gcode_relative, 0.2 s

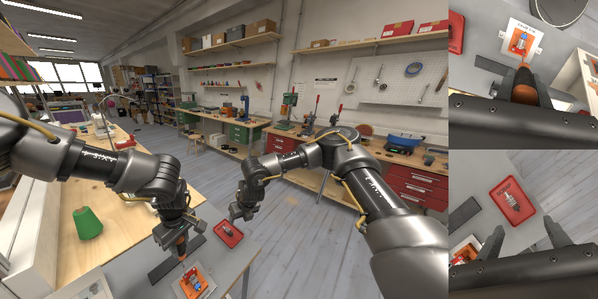R 542 -264 146, 31 0 -95, 0 -100 0, 70. L 462 -17 213, 0 0 -100, -53 85 0, 29. Base. Camera 137 -34 672, 85 -33 -40, -36 -93 0

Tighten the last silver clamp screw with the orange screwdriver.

T2 G91 G1 X-0.2 Y1.1 Z0.5 A0.0 B0.0 C23.3 S0.0
